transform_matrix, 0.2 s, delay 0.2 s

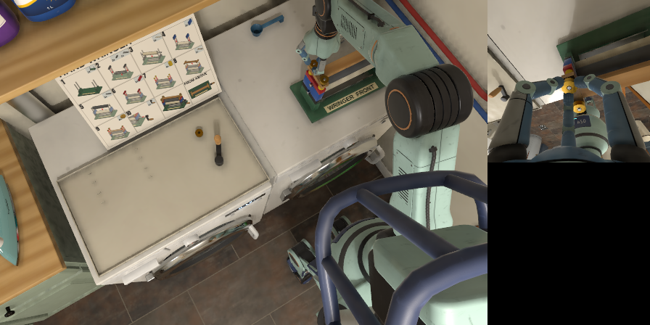R 518 -117 199, 0 1 -100, -80 -60 -1, 18, tips 0 -17 145, 15 9 144, -15 8 145. Base. Camera 125 349 1125, 25 -15 -96, -51 -86 0
matrix: 0.597 -0.802 -0.002 0.518 -0.802 -0.597 0.011 -0.117 -0.010 -0.005 -1.000 0.199; gripper: 0.018; thumb: 0.000 -0.017 0.145; index: 0.015 0.009 0.144; middle: -0.015 0.008 0.145
base: 0.000 0.000 0.000

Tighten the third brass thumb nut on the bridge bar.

matrix: 0.056 -0.998 -0.001 0.519 -0.998 -0.056 0.008 -0.118 -0.008 0.001 -1.000 0.200; gripper: 0.004; thumb: 0.000 -0.001 0.137; index: -0.008 -0.003 0.130; middle: 0.008 -0.001 0.131
